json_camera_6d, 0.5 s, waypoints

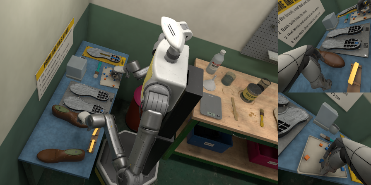R -185 -106 1895, -23 60 76, -89 -45 8, 4, tips 17 36 123, 18 65 124, 6 47 80, -11 44 71. L -331 195 1496, -23 61 76, 62 69 -37, 45, tips 12 -9 132, 16 -93 134, 7 -47 80, -11 -43 71. Base. Camera 1439, 24 -60 -76
{"right": {"position": [-0.185, -0.106, 1.895], "rotation": [-0.394, 0.660, -0.640, -0.889, -0.451, 0.082], "gripper": 0.004, "thumb": [0.017, 0.036, 0.123], "index": [0.018, 0.065, 0.124], "middle": [0.006, 0.047, 0.080], "ring": [-0.011, 0.044, 0.071]}, "left": {"position": [-0.331, 0.195, 1.496], "rotation": [0.752, -0.384, 0.536, 0.618, 0.695, -0.368], "gripper": 0.045, "thumb": [0.012, -0.009, 0.132], "index": [0.016, -0.093, 0.134], "middle": [0.007, -0.047, 0.080], "ring": [-0.011, -0.043, 0.071]}, "base": [0.000, 0.000, 0.000]}

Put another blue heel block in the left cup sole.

{"right": {"position": [-0.190, -0.100, 1.902], "rotation": [-0.393, 0.659, -0.641, -0.889, -0.451, 0.081], "gripper": 0.005, "thumb": [0.017, 0.035, 0.123], "index": [0.019, 0.065, 0.124], "middle": [0.007, 0.047, 0.079], "ring": [-0.011, 0.044, 0.071]}, "left": {"position": [-0.331, 0.195, 1.496], "rotation": [0.752, -0.385, 0.535, 0.618, 0.695, -0.368], "gripper": 0.045, "thumb": [0.012, -0.008, 0.133], "index": [0.016, -0.093, 0.134], "middle": [0.007, -0.047, 0.079], "ring": [-0.011, -0.043, 0.071]}, "base": [0.000, 0.000, 0.000]}
